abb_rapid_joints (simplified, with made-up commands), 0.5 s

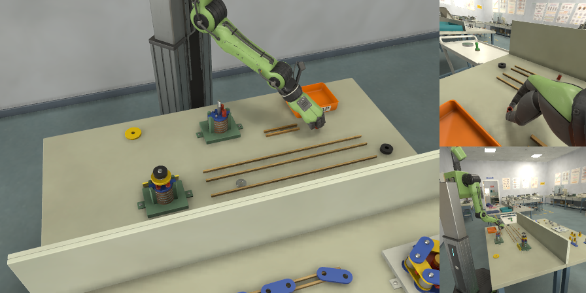R joints 1 -2 64 -22 35, 488 -112 825, 19 38 -91, 89 -45 0, 2, tips 15 36 125, 16 60 125, 6 45 67, -10 41 58. Torso joints 937. Base. Camera 700 -1133 1749, -35 60 -72, 87 49 -1
MoveAbsJ [1.2,-2.2,64.1,-21.8,34.6], v10, fine, tool0;
g_MoveTo 1.5;
Set_thumb [15.2,35.7,124.6];
Set_index [16.1,59.9,125.4];
Set_middle [6.0,44.5,66.6];
Set_ring [-9.7,41.4,58.1];
Set_torso [936.9];
Set_base [0.0,0.0,0.0];

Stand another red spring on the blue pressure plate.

MoveAbsJ [-1.2,-2.3,72.5,-27.8,34.5], v80, fine, tool0;
g_MoveTo 0.0;
Set_thumb [15.1,40.0,123.4];
Set_index [16.7,55.4,124.3];
Set_middle [6.0,44.3,67.6];
Set_ring [-9.7,41.5,60.5];
